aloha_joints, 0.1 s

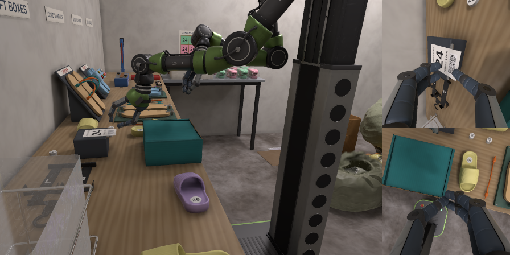R joints 0 -21 131 42 -99 73, 382 -139 212, 40 7 -91, 31 -95 6, 0, tips 0 -4 145, 12 6 146, -12 5 146. L joints -30 28 57 -3 -80 33, 666 -49 118, 72 4 -70, -70 -3 -72, 22, tips 0 20 146, 12 -19 147, -12 -19 147. Torso joints 782. Base. Camera 578 941 428, -18 -93 -33, -98 19 2
[-0.526, 0.489, 1.000, -0.058, -1.402, 0.584, 0.17, 0.000, 0.020, 0.146, 0.012, -0.019, 0.147, -0.012, -0.019, 0.147, 0.005, -0.374, 2.289, 0.741, -1.724, 1.279, 0.00, 0.000, -0.004, 0.145, 0.012, 0.006, 0.146, -0.012, 0.005, 0.146, 0.782, 0.000, 0.000, 0.000]

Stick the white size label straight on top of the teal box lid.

[-0.524, 0.528, 0.856, -0.058, -1.298, 0.588, 0.17, 0.000, 0.021, 0.145, 0.012, -0.019, 0.147, -0.012, -0.018, 0.146, 0.005, -0.373, 2.288, 0.741, -1.724, 1.279, 0.00, 0.000, -0.001, 0.144, 0.012, 0.005, 0.146, -0.012, 0.003, 0.145, 0.782, 0.000, 0.000, 0.000]
